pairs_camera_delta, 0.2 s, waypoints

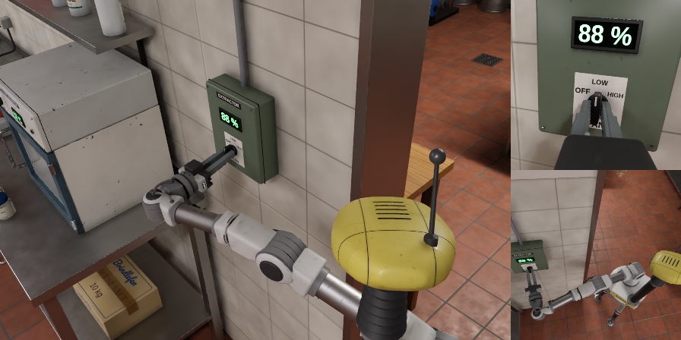R -75 -44 1317, 65 -53 55, 75 35 -55, 13. Camera 2026, -7 -79 -60

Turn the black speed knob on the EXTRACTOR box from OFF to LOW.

position x=+0 y=+0 z=+0 rotation rx=-0.3 ry=-0.2 rz=-0.2 grip=-13
